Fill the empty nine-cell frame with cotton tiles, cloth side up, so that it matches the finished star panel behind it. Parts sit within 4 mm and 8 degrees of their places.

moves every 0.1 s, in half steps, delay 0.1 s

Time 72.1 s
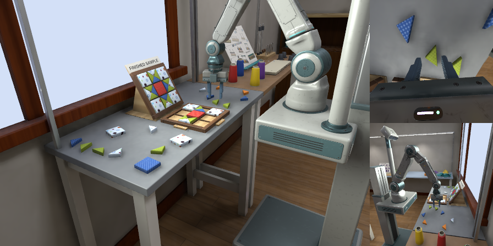C524 R533609560500600500595500469043e575478532

R500516500
R499510502500500500460
R500502500500500500460
R500500500500500500468
hold
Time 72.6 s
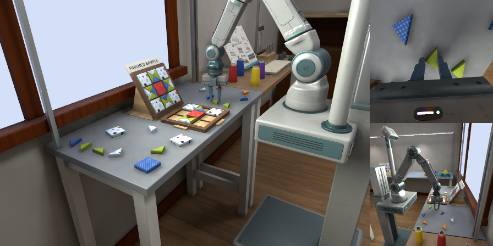C524 R533612560501600500595500469027e572480533

R500498500
R500486500
R495470496500494500500
R478454481499478502500e525482484
R461450464500458500500e522482481
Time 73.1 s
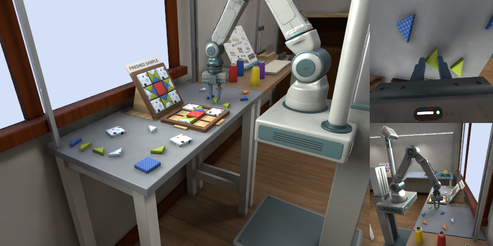C524 R533608559500600500596500472027e574479532

R442460450500440500500e505492483
R430474440500426500500
R423488434498420499500
R423496434498420499500
R423502434498420501500
